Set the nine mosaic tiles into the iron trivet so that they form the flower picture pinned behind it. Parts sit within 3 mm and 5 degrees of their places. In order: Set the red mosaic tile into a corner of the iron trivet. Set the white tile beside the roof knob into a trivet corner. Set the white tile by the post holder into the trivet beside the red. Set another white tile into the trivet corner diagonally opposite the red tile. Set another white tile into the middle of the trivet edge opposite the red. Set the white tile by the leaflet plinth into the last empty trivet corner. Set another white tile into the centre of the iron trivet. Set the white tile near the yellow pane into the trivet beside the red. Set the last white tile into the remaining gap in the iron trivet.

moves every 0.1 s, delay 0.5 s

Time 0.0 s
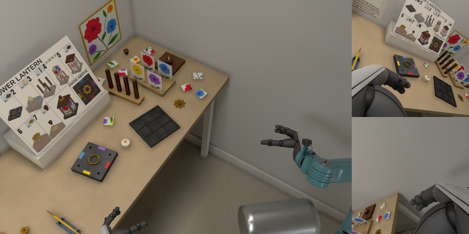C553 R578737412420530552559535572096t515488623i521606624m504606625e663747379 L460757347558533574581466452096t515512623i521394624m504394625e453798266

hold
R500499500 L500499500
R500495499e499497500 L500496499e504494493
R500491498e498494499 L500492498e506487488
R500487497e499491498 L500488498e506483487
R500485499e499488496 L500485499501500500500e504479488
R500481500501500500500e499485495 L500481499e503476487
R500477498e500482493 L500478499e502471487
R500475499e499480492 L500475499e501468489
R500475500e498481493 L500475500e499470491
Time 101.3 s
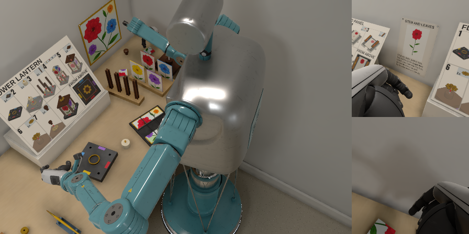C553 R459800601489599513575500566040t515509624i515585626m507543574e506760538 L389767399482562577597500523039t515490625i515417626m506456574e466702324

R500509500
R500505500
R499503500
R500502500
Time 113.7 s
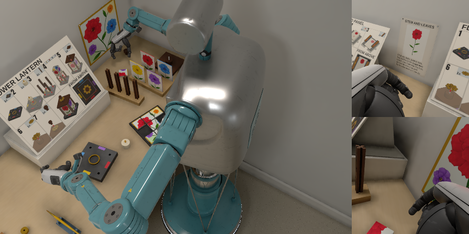C553 R424796574506593463401500484040t515509625i515584625m507544574e499741555 L389767399482562577597500523039t515490625i515417626m506456574e466702324

R501518484500501500500
R501523480
R501525482
R501525486
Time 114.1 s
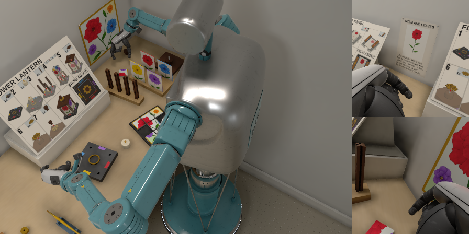C553 R424797573506593463401500484040t515509625i515584625m507544574e499741555 L389767399482562577597500523039t515490625i515417626m506456574e466702324

R500521492
R500515497
R500509499
R500506499
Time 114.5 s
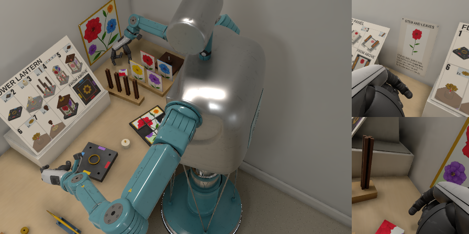C553 R425806566506593463401500485040t515509625i515584625m507544574e502748551 L389767399482562577597500523039t515490625i515417626m506456574e466702324

hold
R500502500
Rt500501500
hold
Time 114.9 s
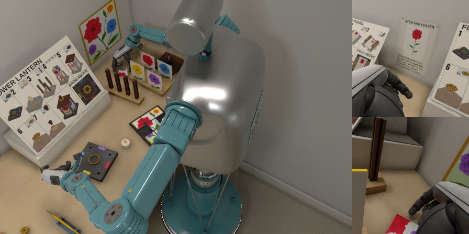C553 R425813564506593463401500485040t515509625i515584625m507544574e501749549 L389767399482562577597500523039t515490625i515417626m506456574e466702324

Rt500502500i500497500
R500501500499500500500t500504500i500495500
Ri500495500
R500501499i500495500
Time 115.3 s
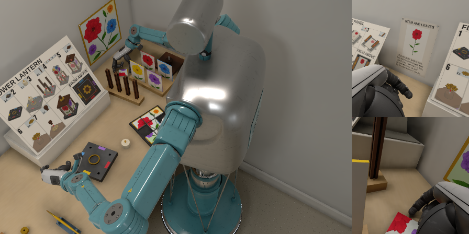C553 R425814564506593463401500485041t516508625i515584625m507544574e500748549 L389767399482562577597500523039t515490625i515417626m506456574e466702324

Rt499504500i500495500
R501501500501500500500t499504500i500495500
Ri500495500
Rt500504500i500495500
Rt500505500i500495500
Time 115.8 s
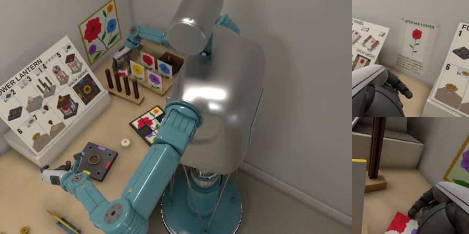C553 R425814564506593463401500485037t516510625i515580625m507544574e499748549 L389767399482562577597500523039t515490625i515417626m506456574e466702324

Rt499500500i500499500
R500500500t500504499i501496499
R500495500t500508499i501492498m500500497
R500486500
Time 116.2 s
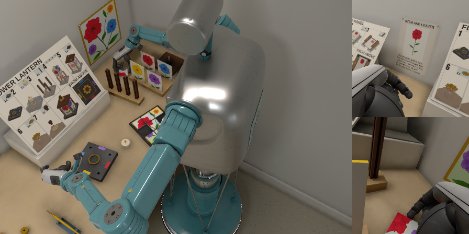C553 R425814564506593463401500485031t516512625i515574625m507544574e500748549 L389767399482562577597500523039t515490625i515417626m506456574e466702324

R500475500t500509499m500500497
R500465500m500500497
R501455499499502500500m500500497
R501448499499503500500m500500497
R501445498500506500500
R502446496500512500500i501492499m500500497
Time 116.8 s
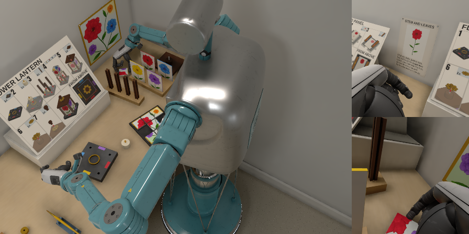C553 R425810564506593464401500485030t515513624i515572625m507544571e503750549 L389767399482562577597500523039t515490625i515417626m506456574e466702324

R504455492499520500500
R505465489499527500500
R505476487499530501500t501508500m500501497e517518489
R506484487499532501500e513519484
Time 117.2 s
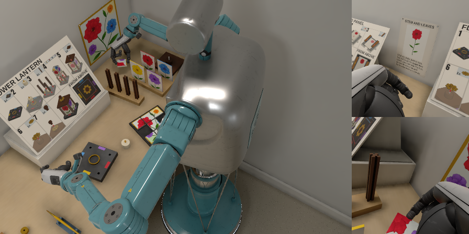C553 R425790563505593463401500488029t515514624i515572625m507544568e509751553 L389767399482562577597500523039t515490625i515417626m506456574e466702324

R506491487499532500500e508518480
R505495486499531500500
R504497488500528500500
R503498490500523500500
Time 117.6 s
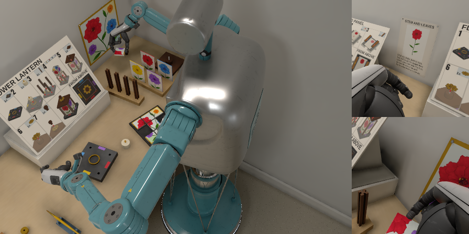C553 R427771559490593465404500527029t515514624i516572625m507544565e517757551 L389767399482562577597500523039t515490625i515417626m506456574e466702324

R502499493500516500500
R502500495500511499500
R501501497500507499500
R500501498500504500500
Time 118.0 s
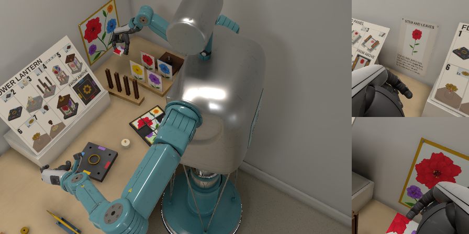C553 R428768554476593471422500563030t515514625i516572625m507545563e519764543 L389766399482562577597500523039t515490625i515417626m506456574e466702324

R500500499500501500500
hold
hold
hold
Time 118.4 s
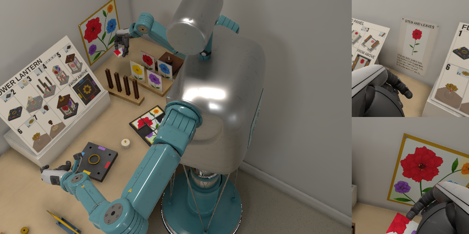C553 R429768552470593477440500580030t516514625i516572625m507545563e518766538 L389767399482562577597500523039t515490625i515417626m506456574e466702324

B499502499
B496508495
B493516489
B489525484
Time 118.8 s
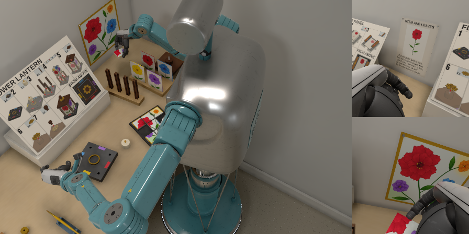C553 R429768552470593478440500580030t516514625i516572625m507545563e518766538 L389767399482562577597500523039t515490625i515417626m506456574e466702324

B486533480
B483540475
B480546471
B478552467
B477556465
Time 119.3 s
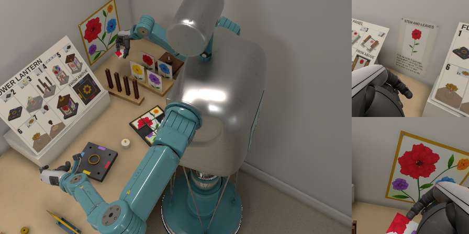C553 R432768549469593478442500582030t516514625i516572625m507545563e521766531 L388766397483562577598500521039t515490625i515417626m506456574e463702318

B476559463
B475561462
B474561461
Rt502508499i500493499 B475561461
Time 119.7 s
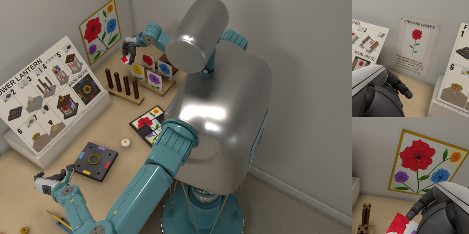C553 R441768536468593481449500586030t516514625i516572625m507545563e529766509 L386767388490562578599500513039t515490625i515417626m506456574e453702303

B476560462
B477557464
B478552467
B480547470
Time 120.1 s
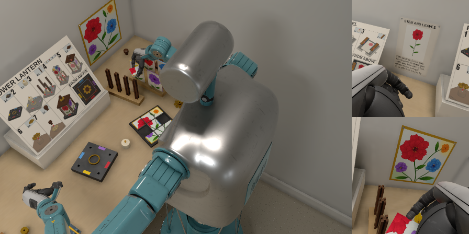C553 R453768516466593485460500591030t516514625i516572625m507545563e537766479 L380767376499562579600500501039t515490625i515417626m506456574e436702283

B482541473
B485535478
B488527483
B492519488
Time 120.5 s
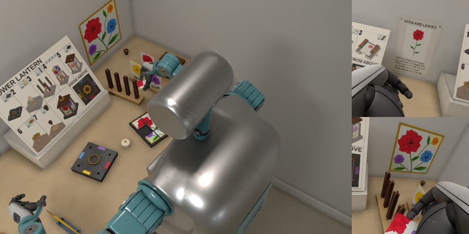C553 R462768494464593490472500596029t517514625i515573625m507545563e541766450 L372767364509562578599500488039t515490625i515417626m506456574e419702267

Rt499508499i501492499 B495511493
hold
hold
R500504499500504500500 B500500500
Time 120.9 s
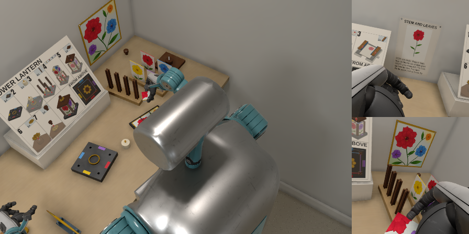C553 R466768482463593492478500598029t517514625i515573625m507545563e542766432 L368767358514562578598500482039t515490625i515417626m506456574e407702258

R499508496500508500500
R498512491500512500500
R499516490500517500500
R498522488500523500500e493508482
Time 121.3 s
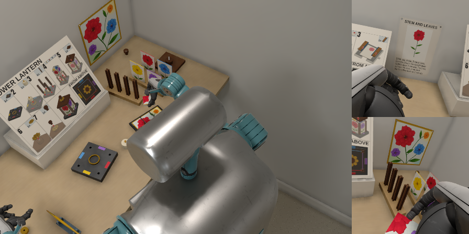C553 R467768479463593493480500598029t516514624i515573625m507545563e542766429 L367767357516562577598500480039t515490625i515417626m506456574e405702257

R497526485500526500500e496504490
R497527484500528500500e492503491
R497528484500529500500e483504483
R496528484500529500500e476504477
